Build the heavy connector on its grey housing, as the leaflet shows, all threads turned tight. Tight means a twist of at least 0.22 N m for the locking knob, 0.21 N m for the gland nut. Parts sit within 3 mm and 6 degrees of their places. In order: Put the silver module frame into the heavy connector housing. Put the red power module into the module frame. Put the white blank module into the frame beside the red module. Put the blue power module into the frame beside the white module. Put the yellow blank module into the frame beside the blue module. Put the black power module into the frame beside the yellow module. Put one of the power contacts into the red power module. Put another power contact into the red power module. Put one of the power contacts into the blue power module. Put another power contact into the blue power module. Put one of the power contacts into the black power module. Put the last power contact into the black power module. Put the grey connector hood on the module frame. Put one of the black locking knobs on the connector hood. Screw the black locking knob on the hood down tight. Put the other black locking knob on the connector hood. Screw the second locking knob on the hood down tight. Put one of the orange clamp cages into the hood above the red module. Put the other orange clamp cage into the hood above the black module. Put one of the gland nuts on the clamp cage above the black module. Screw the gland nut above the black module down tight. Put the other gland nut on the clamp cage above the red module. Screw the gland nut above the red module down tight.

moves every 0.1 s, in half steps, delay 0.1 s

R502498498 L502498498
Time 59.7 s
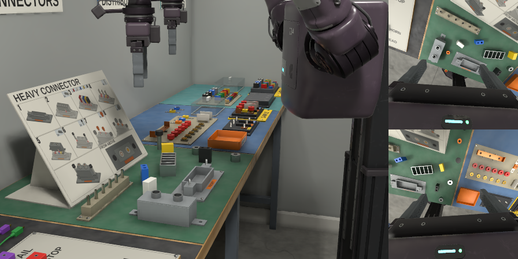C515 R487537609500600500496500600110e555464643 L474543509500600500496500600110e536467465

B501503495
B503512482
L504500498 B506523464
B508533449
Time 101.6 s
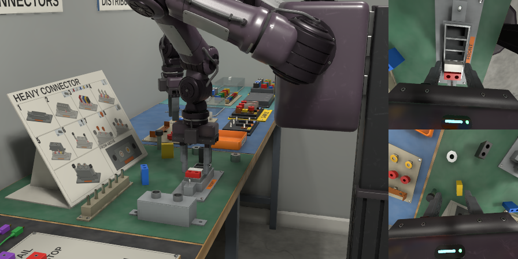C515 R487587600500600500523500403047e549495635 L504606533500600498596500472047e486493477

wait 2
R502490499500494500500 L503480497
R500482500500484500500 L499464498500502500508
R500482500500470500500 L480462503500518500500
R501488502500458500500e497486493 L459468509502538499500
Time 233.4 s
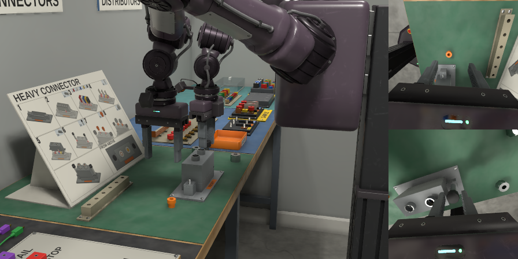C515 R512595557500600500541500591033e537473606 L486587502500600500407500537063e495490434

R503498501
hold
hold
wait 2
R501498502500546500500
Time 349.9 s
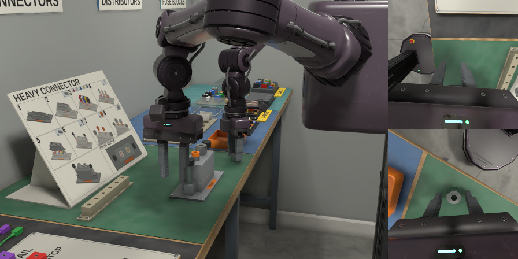C515 R534614587500600500530500405049e574512639 L494587473500600500407500536031e522501407

hold
R502500499500500500460
R500500500500500500460
R501498502500500500460
R503498501500500500460
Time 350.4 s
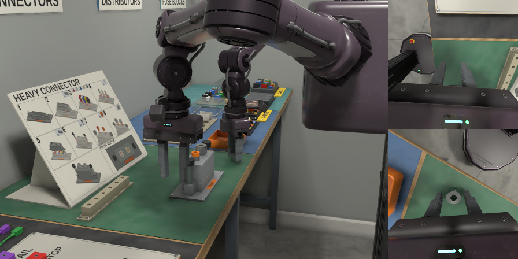C515 R534615587500600500530500405037e573512639 L494587473500600500407500536031e522501407

R502498499500500500470
hold
hold
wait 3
R502482499
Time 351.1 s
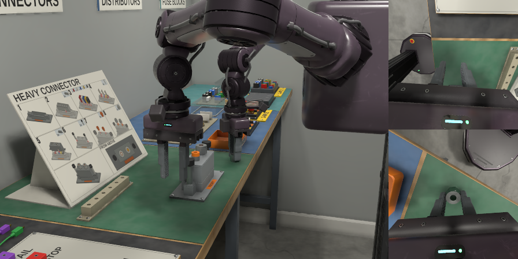C515 R534615587500600500530500405030e573512639 L494587473500600500407500536031e522501407

R501464497501496502500
R498448488501484502500
R490434474502468499500
R476428454503444501500
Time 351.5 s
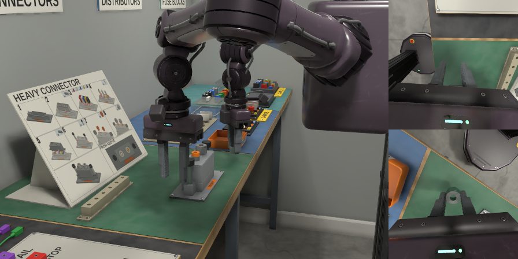C515 R533604584499600500542501409030e573507638 L494587473500600500407500536031e522501407

R466430438503422503500e441446456
R460440429505410502500
R459452426503406503500
R461464425501406504500
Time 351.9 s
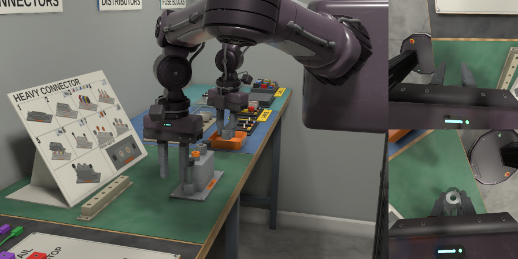C515 R525592571497600503584504446030e563498631 L494587473500600500407500536031e521501407

R462470427500406504500
R461476425500406504500e456472446
R461480425498406505500e462472444
R461486425498406505500
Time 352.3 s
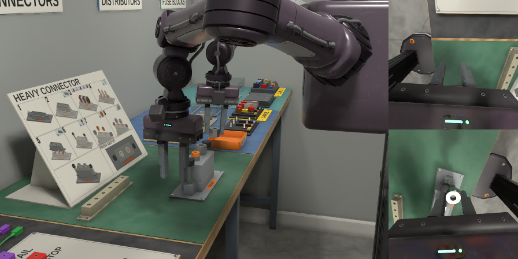C515 R516586554493600499599507516030e552492619 L494587473500600500407500536031e522501407

R461490427498408505500
R469498435495418504500
R473502446495430504500
R480508458497444503500
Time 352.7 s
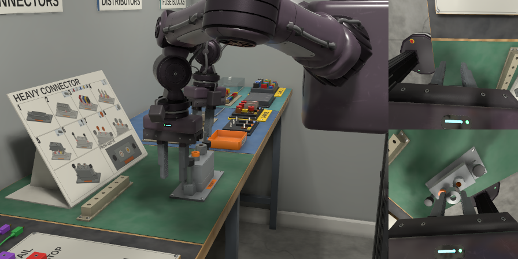C515 R508585539493599492568510572030e544489608 L494587472500600500407500536031e522501407

R485512467499456503500
R493512481499474503500
R499510492498488501500
R502506499
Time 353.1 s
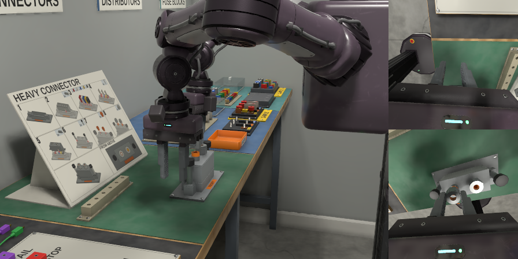C515 R504587532494599489545512588030e540489601 L494587473500600500407500536031e522501407

hold
hold
hold
R504502500
R506508500
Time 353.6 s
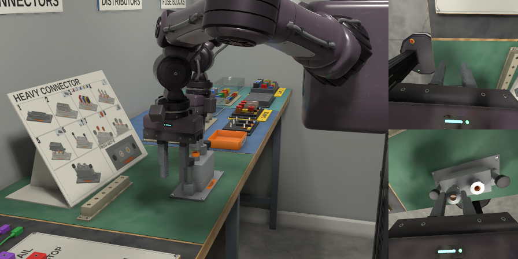C515 R504588532495599489544512589030e540490601 L494587473500600500407500536031e522501407

R506512500
R504510500
R503508503
R503508503
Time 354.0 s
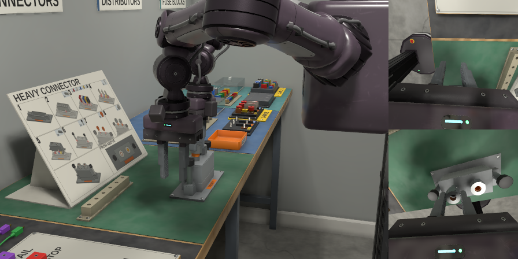C515 R505590532495599489544512589030e539491601 L494587473500600500407500536031e522501407

R503506503
R503504501
R502502499
R502500499502500499500
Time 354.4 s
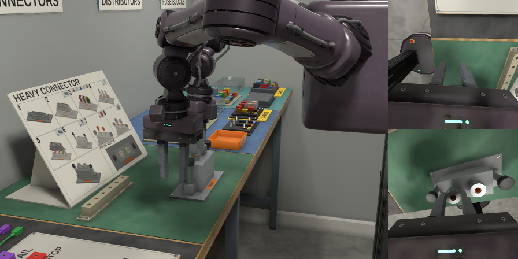C515 R505592532495599489545512589030e539492601 L494587473500600500407500536031e522501407

R502500499506500498500
R502502499509500496500
R502502499515500494500
R503500501514500492500
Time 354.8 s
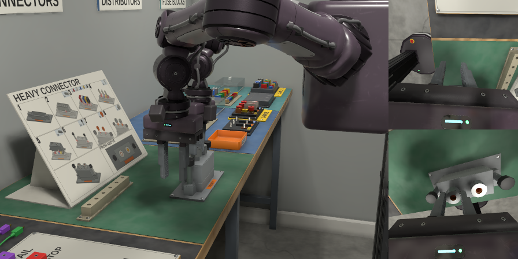C515 R505592532496600493545508589030e537492597 L494587473500600500407500536031e522501407

R503500501509500495500
hold
hold
hold
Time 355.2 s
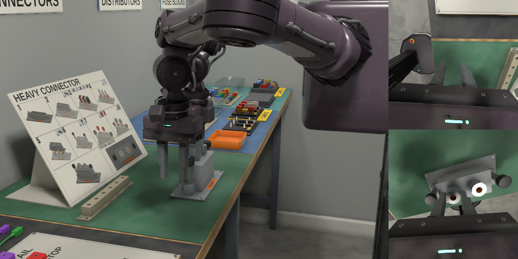C515 R505593532500600500545499589030e535491592 L494587473500600500407500536031e521501407

hold
hold
R503502501
R503504501500508500500
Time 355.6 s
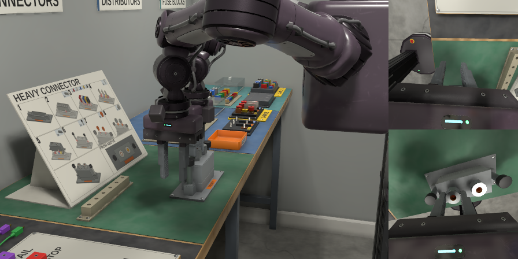C515 R505593532500600500545500589030e535491592 L494587473500600500407500536031e522501407

R503502501500550500500
R502502499501592502500
R500502500500612500500
R500502500498616501500
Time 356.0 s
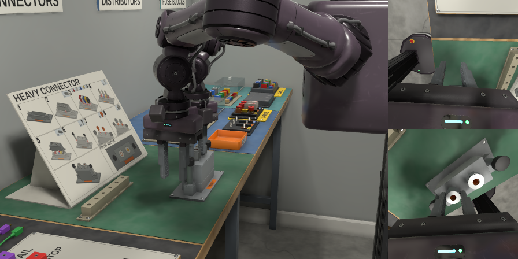C515 R505593532500600501581499559029e534494593 L494587473500600500407500536031e522501407

R500502500500616500500e494522507
R500502500500616500500e497506497
R500500500501616502500e498504501
R501500502501616502500e499500498
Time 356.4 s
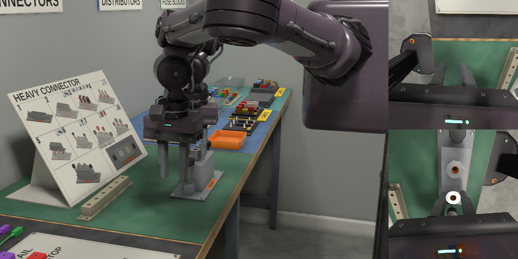C515 R504593532501600500597500475029e533498594 L494587473500600500407500536031e522501407

R501500502499616503500e500502500
R501500502501616502500e499500498
R501500502500616500500e499502498
R501500502500614500500e499498498
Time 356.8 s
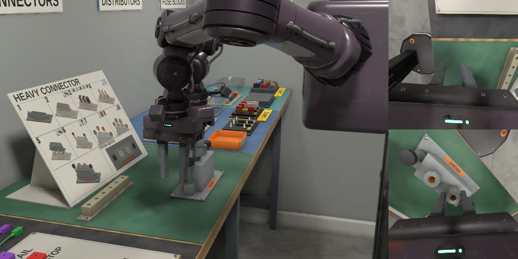C515 R504593532500600500542500409029e533498594 L494587473500600500407500536031e522501407

R501500504501614502500e499504503
R501500504501616502500e500500500
R501500504500616500500e498508501
R501500504500616500500e499500498
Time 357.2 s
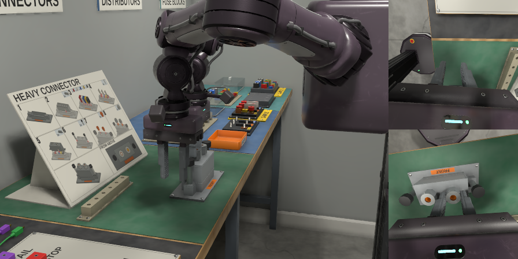C515 R504593532500600500457500410029e534498595 L494587473500600500407500536031e522501407

R503500503500616500500e499502498
R503500503501616502500e500496496
R503500503500614500500
R503500501500614500500e499500496
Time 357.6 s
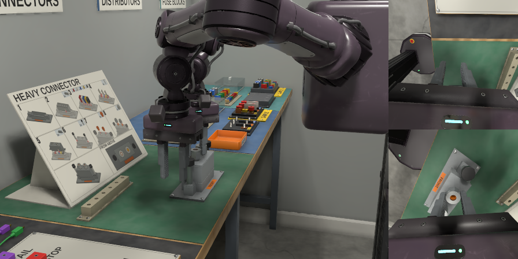C515 R504594532500600500403500475029e534498595 L494587473500600500407500536031e522501407

R503500501500616500500e498498494
R504500500500616500500e500494494
R504500500500616500500
R504500500500616500500e497508497
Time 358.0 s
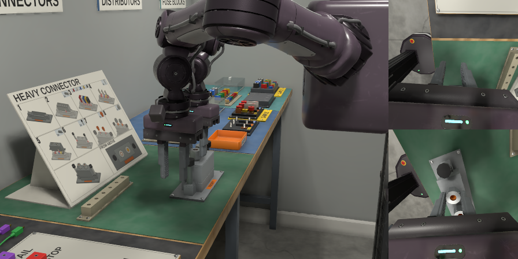C515 R505594532500600500426500568029e534499595 L494587473500600500407500536031e522501407

R502500499500616500500e498500494
R502502499500606500510
R503502501500566500508
R503502501500524500500
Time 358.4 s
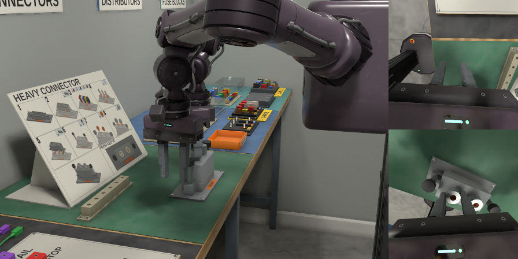C515 R505594532500600500486500599029e533499595 L494587473500600500407500536031e522501407

R503500501
hold
hold
hold
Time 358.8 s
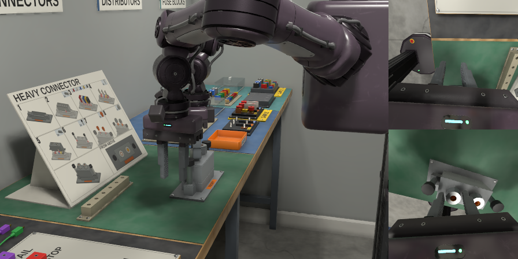C515 R505594532500600500491500600037e533501596 L494587473500600500407500536031e522501407

hold
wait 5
R503500503
hold
hold
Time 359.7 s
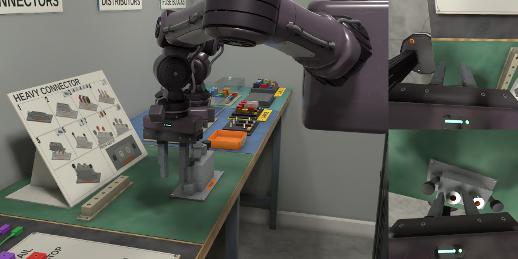C515 R505594532500600500491500600037e533501596 L494587473500600500407500536031e522501407

hold
R501496502500454500500e502486493
R500496500500408500500
R502496499500392500500e505470485
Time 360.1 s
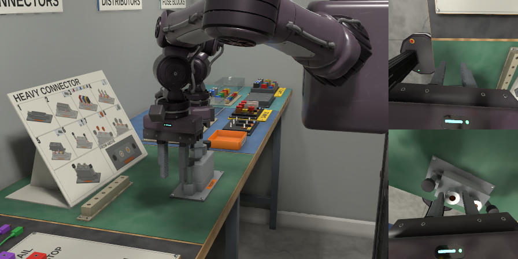C515 R504594532500600500467500595037e533499595 L494587473500600500407500536031e522501407

R503498501500390500500
R503498501500390500500e507470485
R503500501500392500500
R503500501500392500500
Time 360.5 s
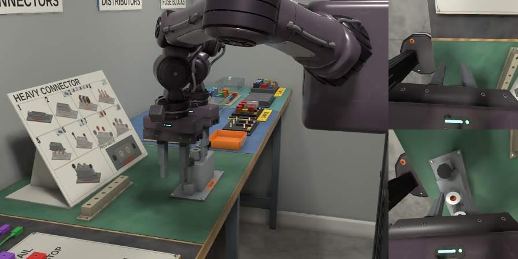C515 R504594532500600501408500539037e535493593 L494587473500600500407500536031e522501407

R503498501500392500500e508472482
R503498501500390500500
R503498501500390500500
R503498501499392498500e511470479
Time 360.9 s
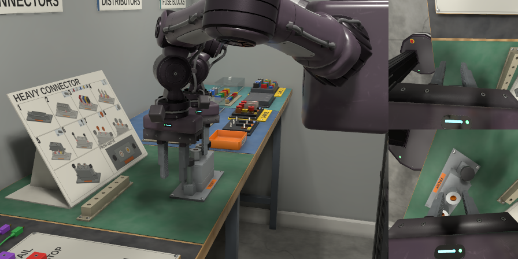C515 R504594532500600501409500458037e537487589 L494587473500600500407500536031e522501407

R503498501500392500500
R503498501498392501500
R503500501500392500500e512474474
R503500501500390500500
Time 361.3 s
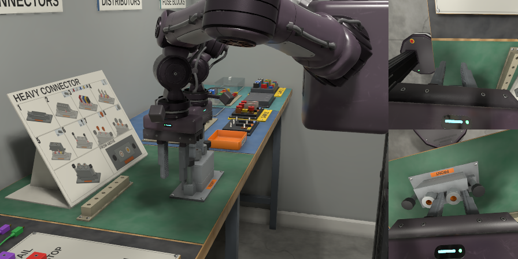C515 R504594532500600500479500402037e540479583 L494587473500600500407500536031e522501407

R503498501500390500500
R503498501500392500500e514476469
R503498503500392500500
R503498503500392500500e505490485
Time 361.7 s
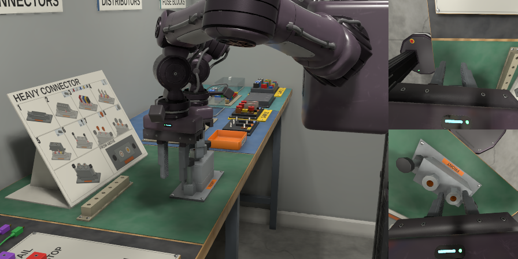C515 R504594532500600501559501419037e544473576 L494587473500600500407500536031e522501407

R503500501500392500500e497502499
R503500501499392498500e497504499
R503498501499392498500e497502499
R503498501498390501500e497500499
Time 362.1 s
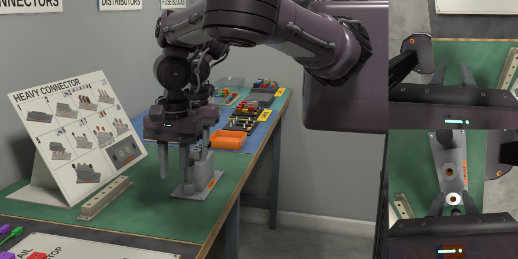C515 R504594532500600501598500478037e544473576 L494587473500600500407500536031e521501407

R503500501498390501500e499502498
R503500501500392500500e499504496
R503498501500392500500e497502497
R503498501500392500500e499498492
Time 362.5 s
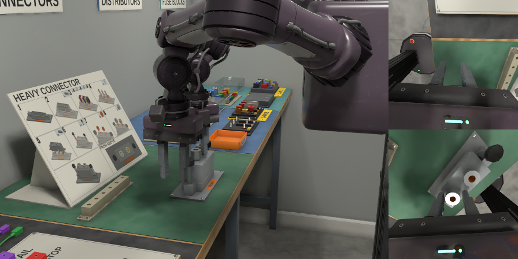C515 R504594532500600500575500566037e544472576 L494587473500600500407500536031e522501407

R503498501500398500463
R503498501500436500500
hold
R503500501500498500500
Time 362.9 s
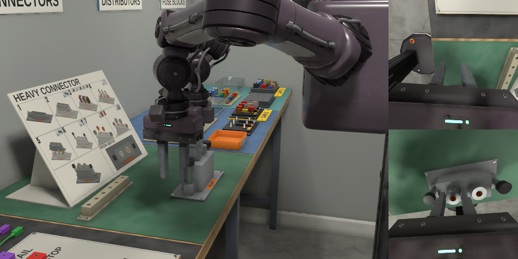C515 R504594532500600500535500594030e545471573 L494587473500600500407500536031e521501407

hold
hold
hold
R503500503500546500500
R503500503500592500500
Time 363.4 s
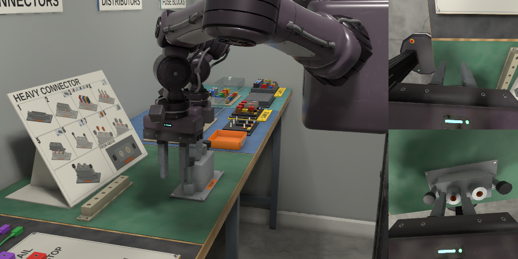C515 R504594532500600500540500592029e545471573 L494587473500600500407500536031e521501407

R503500503500608500500
R503500503500610500500
R503500503500610500500
R503500503500608500500
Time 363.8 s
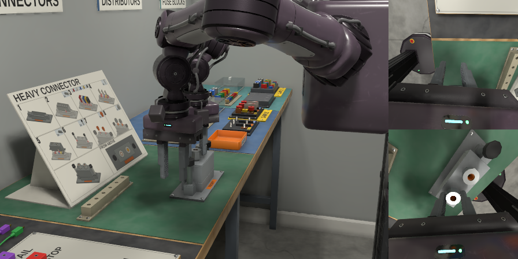C515 R504594532500600500597500524029e541477582 L494587473500600500407500536031e521501407

R503500503500608500500
R503500503500610500500e487526518
R503500503500610500500
R503500503500608500500
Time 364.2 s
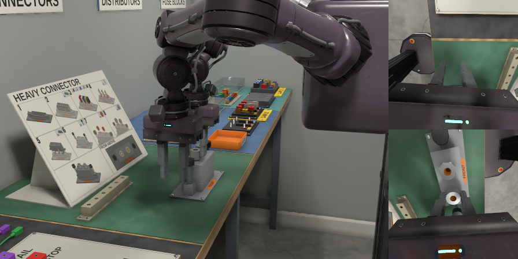C515 R504594532500600500588500453029e539482586 L494587473500600500407500536031e521501407

R503500503500608500500
R503500503500608500500
R503500503500610500500
R503500503500610500500e490526508
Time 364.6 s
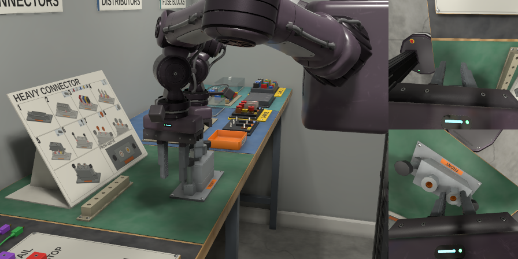C515 R504594532500600500515500401029e536491592 L494587473500600500407500536031e521501407

R503500503500608500500
R503500503500608500500
R503500503500610500500
R503500503500610500500
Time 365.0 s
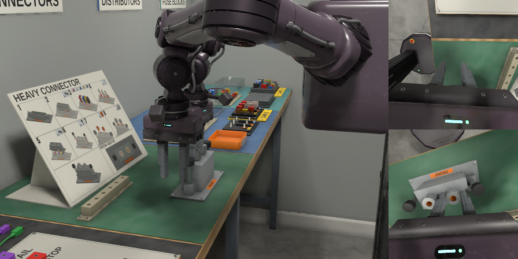C515 R504594532500600500445500416029e534495594 L494587473500600500407500536031e521501407

R503500503500608500500e496512501
R503500503500608500500e499500496
R503500503500610500500e499502496
R503500503500610500500e499500496
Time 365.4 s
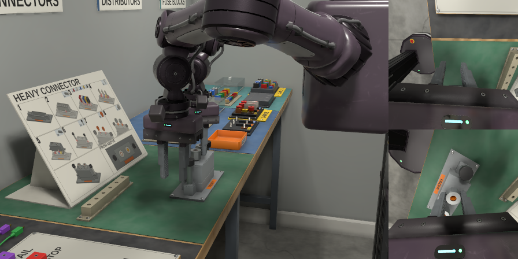C515 R504594532500600500401500484029e534498595 L494587473500600500407500536031e521501407

R503500503500608500500e499500496
R503500503500608500500e500496494
R503500503500610500500
R503500503500610500500e499500496
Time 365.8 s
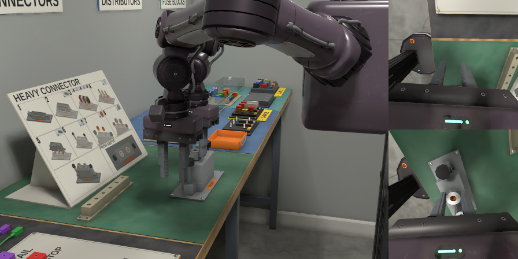C515 R504594532500600500422500563029e534498595 L494587473500600500407500536031e522501407

R503500503500608500500e498498494
R503500503500600500510
R503500503500564500508
hold
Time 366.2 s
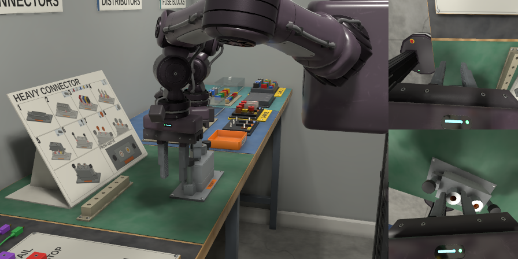C515 R504594532500600500487500599029e533500596 L494587473500600500407500536031e521501407

hold
hold
hold
hold
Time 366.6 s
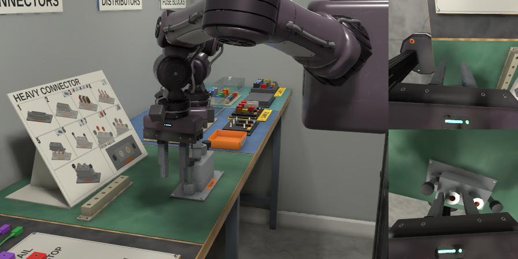C515 R505594532500600500491500600037e533501596 L494587473500600500407500536031e521501407

hold
hold
R503498501500454500500e502486493
R503498501500408500500
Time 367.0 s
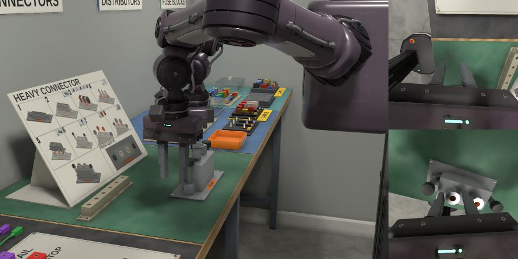C515 R504594532500600500486500599037e533501596 L494587473500600500407500536031e522501407

R502498499500392500500e505470485
R503498501500392500500
R503498501500392500500
R503500501500390500500e506472483
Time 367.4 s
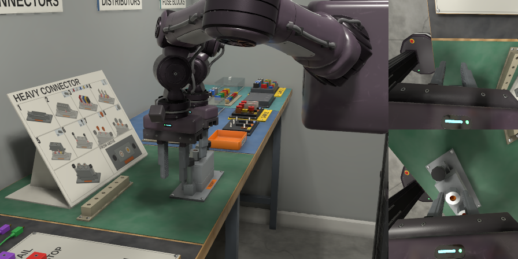C515 R504594532500600500418500558037e534495593 L494587473500600500407500536031e522501407

R503500501500390500500
R503498501500392500500
R503498501500392500500e508472482
R503498501500392500500
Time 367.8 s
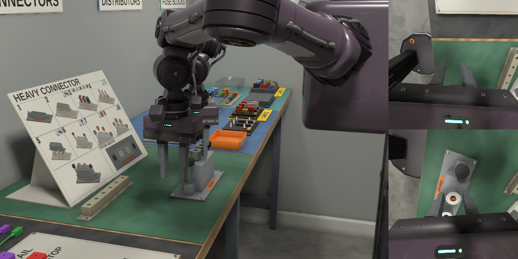C515 R504594532500600501405500468037e537487589 L494587473500600500407500536031e522501407

R503498501500390500500
R503498501498390501500e511472479
R503498503498392501500
R505498502500392500500
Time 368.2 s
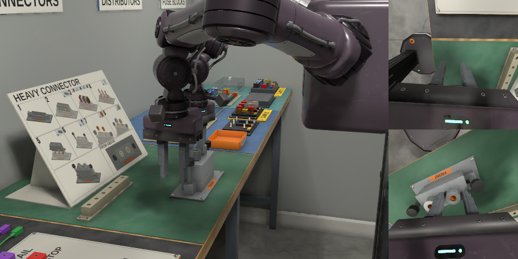C515 R504594532500600500451500413037e538482586 L494587473500600500407500536031e521501407

R503500501500392500500e511476468
R502500499500390500500
R503498501500390500500
R503498501500392500500
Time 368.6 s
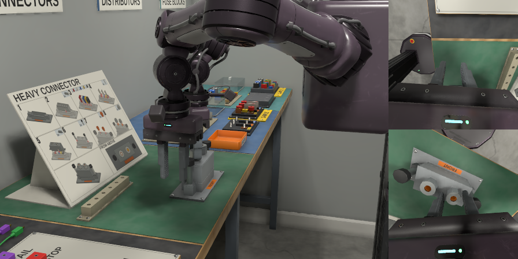C515 R504594532500600500531500405037e541476580 L494587473500600500407500536031e521501407

R501498502500392500500e507488480
R503498501500392500500e500498494
R503498503500392500500e498502501
R503500503500392500500e498504501
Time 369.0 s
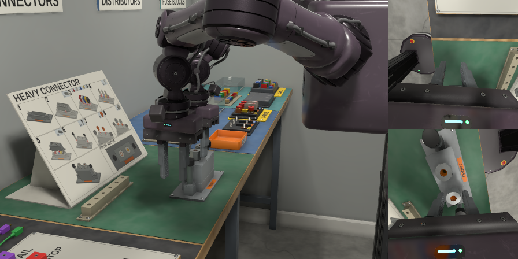C515 R504594532500600501591500459037e543473576 L494587473500600500407500536031e521501407

R503500501500392500500e497502499
R503498501500392500500e497502497
R503498501500390500500e497502497
R503500501499390498500e499502496
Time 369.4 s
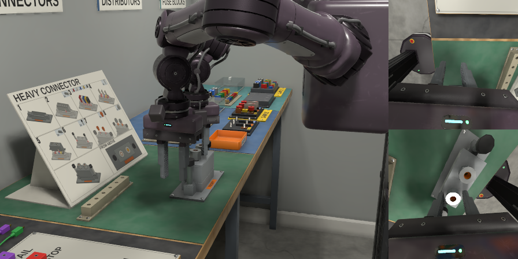C515 R504594532500600500587500549037e543473576 L494587473500600500407500536031e521501407

R503500501500392500500e501500491
R503498501500400500463
R503498501500436500500
hold
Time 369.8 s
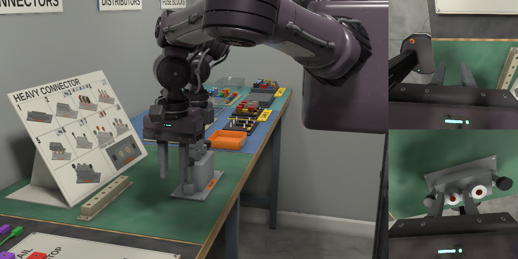C515 R504594532500600500539500592037e544472574 L494587473500600500407500536031e521501407

hold
R503498501500500500500
hold
hold
